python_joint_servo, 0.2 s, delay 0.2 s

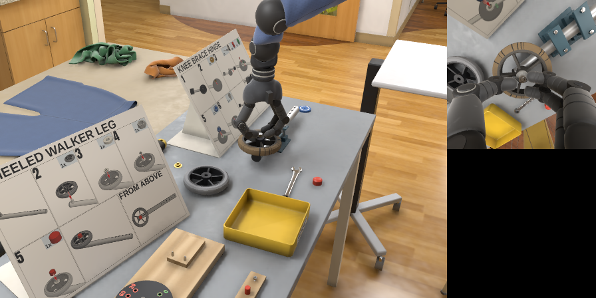R joints 124 32 -136 102 -58 23 -86, 792 -250 918, -1 0 -100, -49 -87 0, 13, tips 0 -19 159, 15 18 160, -15 16 159. Torso joints 605. Base. Camera 116 740 1585, 55 -66 -51, -77 -64 1
arm.servo_j([2.167, 0.551, -2.378, 1.775, -1.021, 0.405, -1.501])
arm.gripper.move(0.013)
arm.move_thumb(0.000, -0.019, 0.159)
arm.move_index(0.015, 0.018, 0.160)
arm.move_middle(-0.015, 0.016, 0.159)
torso.move(0.605)
base.move(0.000, 0.000, 0.000)

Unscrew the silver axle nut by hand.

arm.servo_j([2.103, 0.587, -2.268, 1.752, -1.119, 0.367, -0.721])
arm.move_index(0.015, 0.017, 0.160)
arm.move_middle(-0.015, 0.017, 0.160)
torso.move(0.604)
